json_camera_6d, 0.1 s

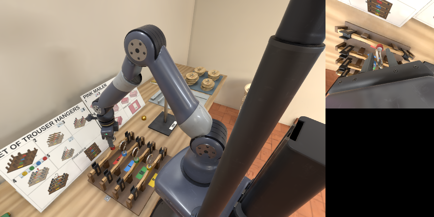R -256 162 811, -4 80 60, -15 -60 79, 36. Base. Camera 776, 4 -80 -60
{"arm": {"position": [-0.256, 0.162, 0.811], "rotation": [-0.988, 0.061, -0.142, -0.150, -0.600, 0.786], "gripper": 0.036}, "base": [0.000, 0.000, 0.000]}

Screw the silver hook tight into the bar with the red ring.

{"arm": {"position": [-0.257, 0.162, 0.811], "rotation": [-0.944, 0.163, -0.288, -0.327, -0.584, 0.743], "gripper": 0.059}, "base": [0.000, 0.000, 0.000]}
